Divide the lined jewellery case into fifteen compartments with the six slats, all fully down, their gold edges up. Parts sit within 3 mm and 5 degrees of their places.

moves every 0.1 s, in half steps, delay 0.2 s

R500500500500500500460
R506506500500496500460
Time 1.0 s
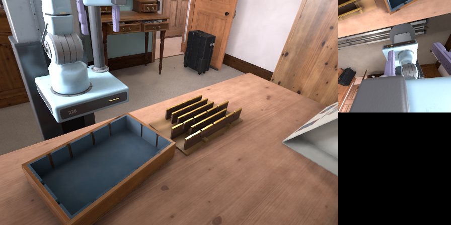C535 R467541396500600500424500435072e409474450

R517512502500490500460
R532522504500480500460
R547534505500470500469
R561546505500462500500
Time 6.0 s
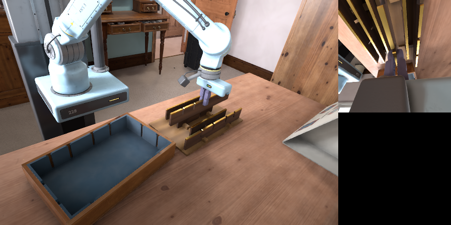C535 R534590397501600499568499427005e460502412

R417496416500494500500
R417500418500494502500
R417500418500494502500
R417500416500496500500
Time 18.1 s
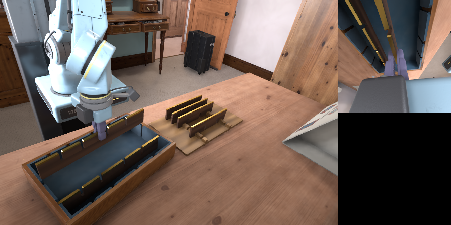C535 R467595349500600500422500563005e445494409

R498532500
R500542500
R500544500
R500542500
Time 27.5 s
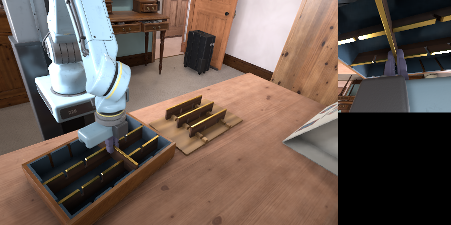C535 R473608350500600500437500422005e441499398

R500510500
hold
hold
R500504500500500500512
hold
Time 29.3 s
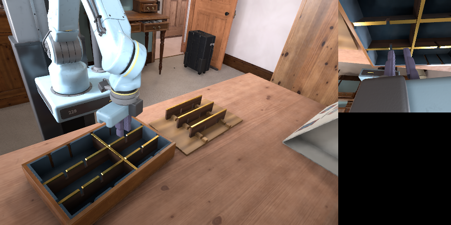C535 R486595367500600500466500406018e440492409

R573500601500440500500
R573500601500440500500
R572500599502440500500
R575502603502440500500
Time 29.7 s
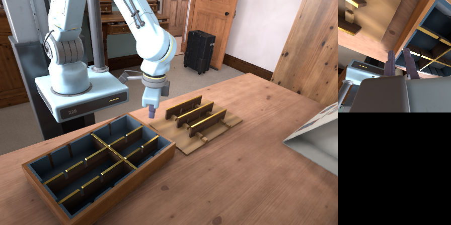C535 R500595387500600500506500400018e445491416

R572502599500442500500
R566502591500446498500
R560504582502450500500
R545508563500462500500
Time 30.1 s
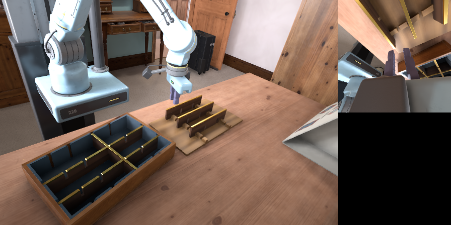C535 R517595411500600500553500415018e453493421

R535512547500472500500
R519514526500486500500
R508516508500494500500
R501512504
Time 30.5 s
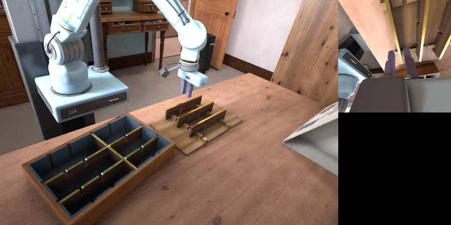C535 R523598420500600500567500426018e459496423

R500508500
hold
hold
hold
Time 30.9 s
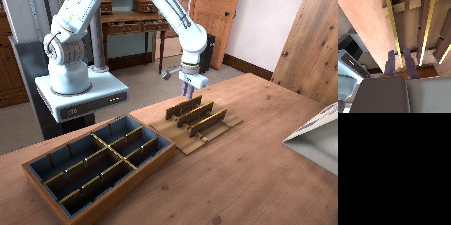C535 R523600420500600500568500426018e461497423

R500514500
R500530500
R501536498
R501534498
R503524497501502498500
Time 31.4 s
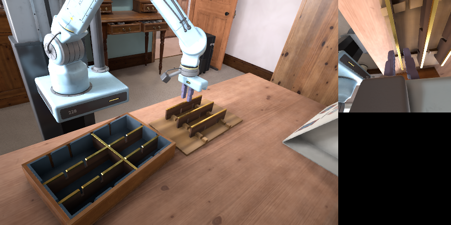C535 R523604420500600500568500426018e463499422

R501516498501502498482
R501510498500500500500
hold
hold
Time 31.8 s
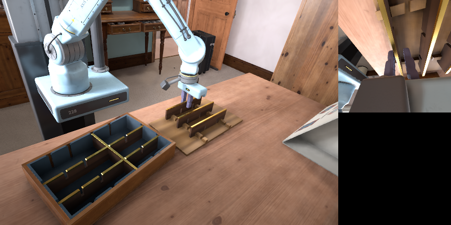C535 R524609419500600501567500426013e465501421

R500500500
hold
hold
hold
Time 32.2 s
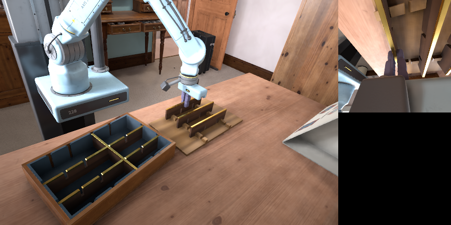C535 R524609419500600500567500426005e465501421

hold
R500486500
R500470500
R498448500
R497434497500502500500
R483428475500516500500
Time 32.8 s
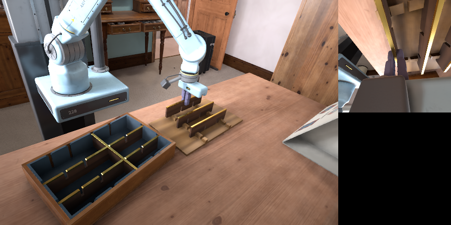C535 R524603419500600500567500426005e462498422

R465438453500534500500
R450458432500548500500
R441480420500558502500
R439494412500562502500
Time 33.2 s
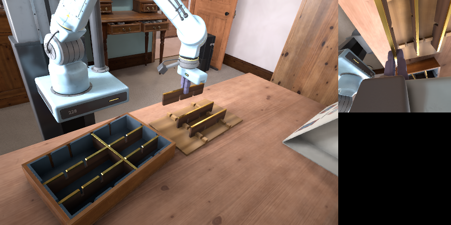C535 R517589410501600500548500412005e452491423

R436498411500562500500
R435500413500562500500
R437500415500562500500
R436502411500564500500
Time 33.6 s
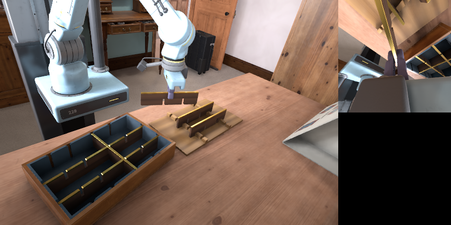C535 R503588391500600500503500400005e445489419

R437502415500560500500
R443502422500556500500
R450504432498548500500
R462510446499538502500
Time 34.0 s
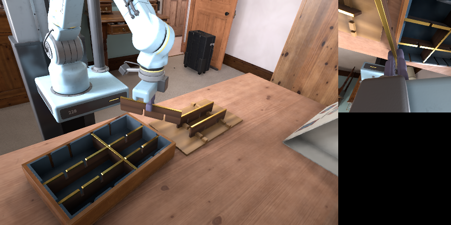C535 R491589374501600501462501408005e440489414

R471514458500530500500
R482516476500518500500
R492516492
R500514498
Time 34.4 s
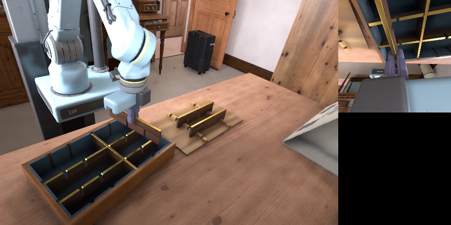C535 R483592362500600500438500422005e440491410

R500508500500500500500
R500502500
hold
hold
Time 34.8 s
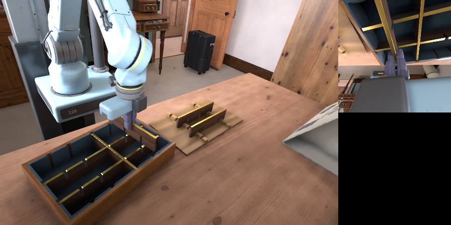C535 R483594362500600500437500422005e441492410

hold
R500508500
R500516500
R500520500
R500520500
